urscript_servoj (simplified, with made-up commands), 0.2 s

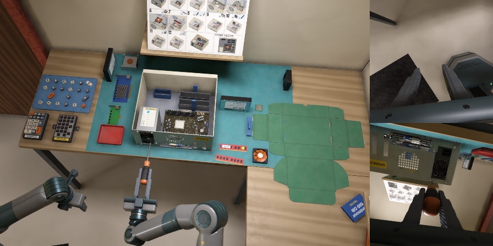R joints 116 2 -118 121 -157 105 125, 663 54 1006, 100 1 0, -1 100 -4, 29. L joints 112 57 -85 114 -69 106 -126, 500 318 961, 0 0 -100, -12 -99 0, 50. Torso joints 506. Base. Camera 206 -177 2401, 45 6 -89, 11 -99 -1
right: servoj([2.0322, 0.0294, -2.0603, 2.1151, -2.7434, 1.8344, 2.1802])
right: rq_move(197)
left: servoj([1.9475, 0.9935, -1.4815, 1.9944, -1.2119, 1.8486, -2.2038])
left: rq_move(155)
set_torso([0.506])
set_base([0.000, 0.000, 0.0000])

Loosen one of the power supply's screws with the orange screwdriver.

right: servoj([2.0167, 0.0418, -2.0445, 2.0790, -2.7499, 1.8071, 2.4413])
right: rq_move(215)
